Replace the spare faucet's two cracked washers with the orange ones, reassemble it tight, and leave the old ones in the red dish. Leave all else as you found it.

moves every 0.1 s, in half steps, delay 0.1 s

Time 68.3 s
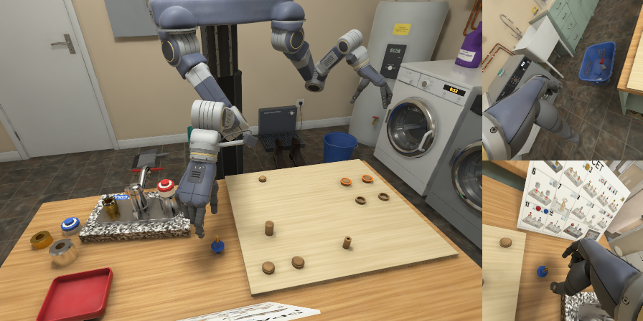C533 R475609353501600500473500404040t515509625i515584625m506543574r490540566l478539560e487594448 L617594487500600500411500546096t515512623i521394624m504394625r487393622l472396602e583592560

hold
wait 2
Rt500498500i501503501m500500504
Rt500492501i504509502m499502521
Rt500484500i505517500m498523542
Rt500483498i506516498m500555543
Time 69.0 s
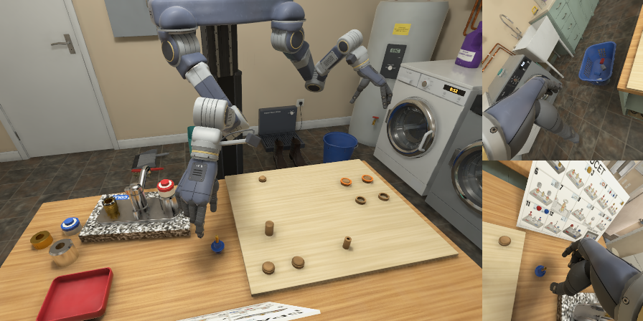C533 R475609353500600500473500404049t515503625i517592627m506543590r490540566l478539560e487594447 L617594487500600500411500546096t515512623i521394624m504394625r487393622l472396602e583592560

Rt501488497i506510497m501553526
Rm502536507
Ri502502500m501516500
Rt500499500
hold
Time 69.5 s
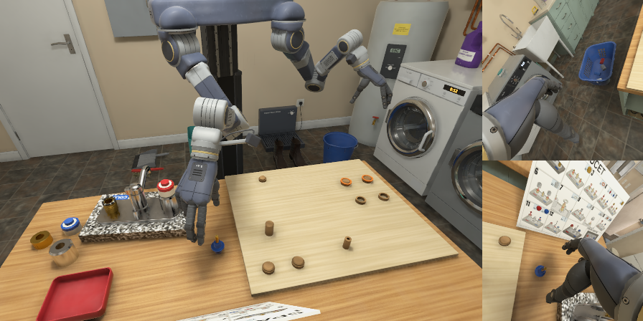C533 R475609353500600500473500404096t516488623i524606624m506604626r490540566l478539560e487594447 L617594487500600500411500546096t515512623i521394624m504394625r487393622l472396602e583592560

hold
hold
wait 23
R493478504t500514502i500489501m500492500
R485458507500498500500t500517502i500485501m500488500
R461446517500496500500t500515501i500487500m500488500e506482482
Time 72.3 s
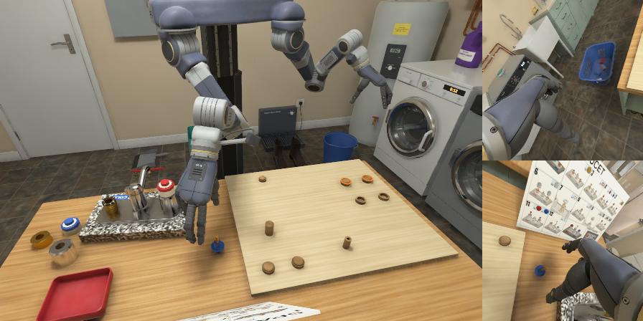C533 R474606354500600500473500404089t515495624i524598626m506601625r490540566l478539560e487592446 L617594487500600500411500546096t515512623i521394624m504394625r487393622l472396602e583592560

R434446525500494500500t500511500i500489500m500488500e500486480
R417460531500492500500t500511500i500488500m500488500e487496480
R407480535502492500500t500506500i500494500m500488500e477504480
R404494538502490500500t500504500i500495500m500495500e471508482
R402500538500490500500t500503500i500497500m500495500e469510482
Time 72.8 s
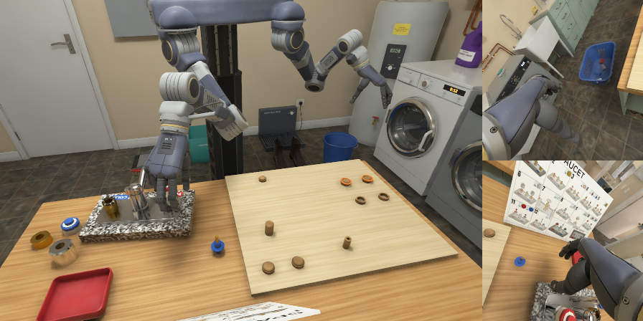C533 R455596361500600500480500402054t515512625i524581625m506581625r490540566l478539560e483592441 L617594487500600500411500546096t515512623i521394624m504394625r487393622l472396602e583592560

R403504536500490500500t500498500i500499500m500499500
R403506536500490500500t500503499i500498499m500496499l500500499
R404506538500490500500t500502500i500499500m500499500l501500500
R404508538500490500500t500505500i500497500m500497500l501500499
R404512538500490500500t499500500i500500501m500501500l501500500
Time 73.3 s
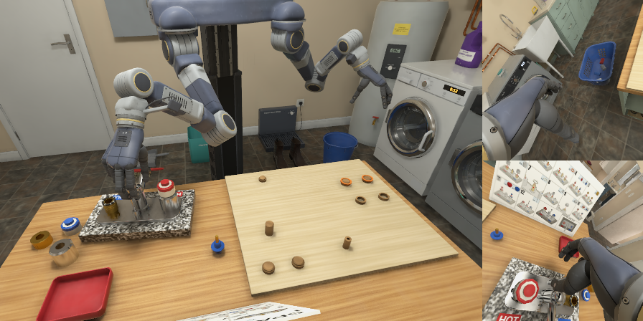C533 R429598371500600500489500401047t515515624i524578625m506578625r490540566l479539559e472594435 L617594487500600500411500547096t515512623i521394624m504394625r487393622l472396602e583592560

R406516537500492500500i500501500m500501500
R411528534500494500500
R423542530500494500500e459506493
R449544520500496500500
R475538510500498500500
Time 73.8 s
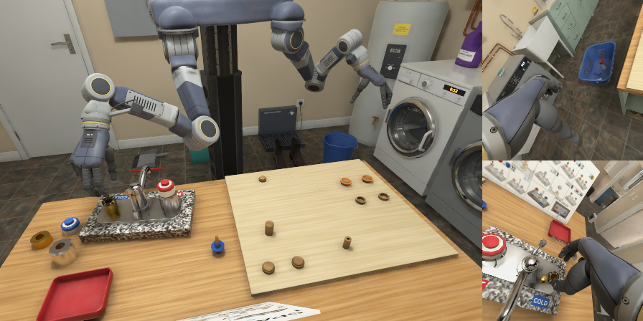C533 R406605380500600500496500400048t515515624i524578625m506578625r490540566l479539559e461596432 L617594487500600500411500546096t515512623i521394624m504394625r487393622l472396602e583592560

R491522506
hold
hold
hold
R500518502t500504500i500496500m500496500
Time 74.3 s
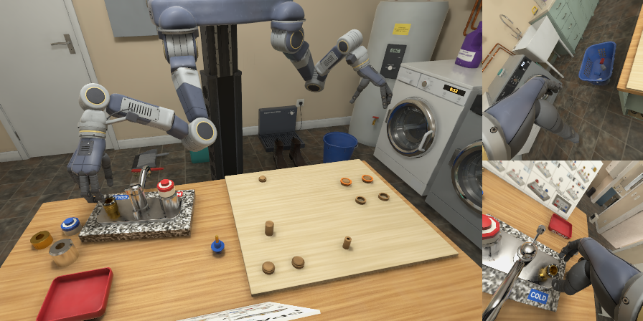C533 R404609381500600500497500400048t515515624i524578625m506578625r490540566l479539559e460597433 L617594487500600500411500546096t515512623i521394624m504394625r487393622l472396602e583592560

R500536502t500505500i500495500m500495500
R500536502t500505500i500495500m500495500
R500528500t500504500i500495500m500495500
R498516500t500504500i500495500m500495500
R498506502500498500500t500504500i500495500m500495500
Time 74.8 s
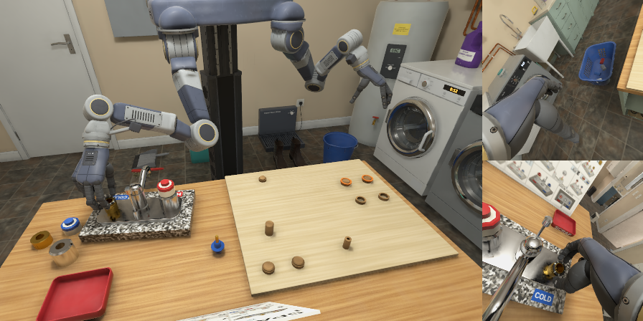C533 R404617381500600500497500400034t515522624i524571625m506571625r490540566l479539559e461600438 L617594487500600500411500546096t515512623i521394624m504394625r487393622l472396602e583592560

Rt500504500i500495500m500495500
R498498502500500500500t500504500i500498500m500499500
Rt500501500
R500496502t501506499i499497499m500497499
R500486498t501510498i499494499m500494498r500500497l500500498
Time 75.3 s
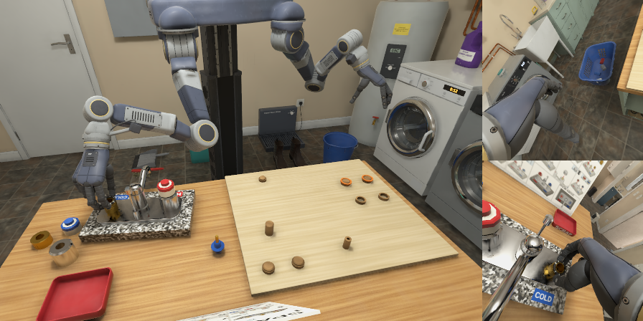C533 R404617381500600500498500400029t515524625i524569626m506569626r490540566l479539559e461600438 L617594487500600500411500546096t515512623i521394624m504394625r487393622l472396602e583592560

R501474487500504500500t501512497i499493498m500492497
R505478458500510500500t501512497r500500497l501500497
R509490430500516500500t501513497i499493498m500493498r500500497e514472472
R511502413500522500500l501500498e519470473
R514508405500526500500r500500497l500500498e517472476
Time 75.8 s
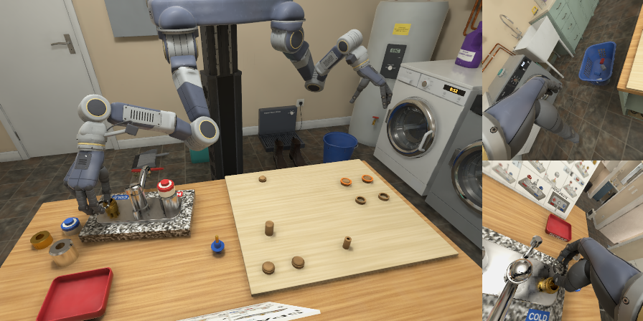C533 R406614367501600501486501401027t515525624i524567625m506567625r490540561l480539556e463594432 L617594487500600500411500546096t515512623i521394624m504394625r487393622l472396602e583592560

R513510403498530500500e513472475
R513510403498532500500r500501497l500500498e510470473
R513510403498532502500e504464470
R513512403498532502500l500501498
R514514405498528500500
